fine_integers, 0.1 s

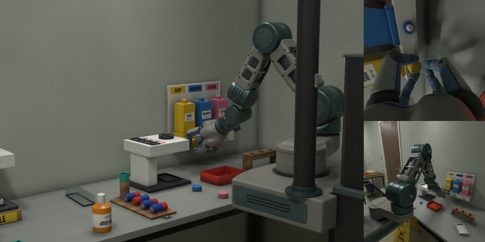R 622 -159 90, 81 -7 -58, -35 74 -57, 20, tips 0 -31 156, 9 0 157, 0 8 157, -31 0 156. Base. Camera -803 1274 528, 71 -68 -16, -69 -72 -1
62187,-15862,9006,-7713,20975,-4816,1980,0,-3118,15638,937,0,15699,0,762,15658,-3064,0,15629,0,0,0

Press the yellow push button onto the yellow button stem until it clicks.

63292,-15925,9106,-7712,20972,-4829,455,0,-1758,15121,-1609,0,13975,0,-1695,13933,-564,100,14430,2,0,1
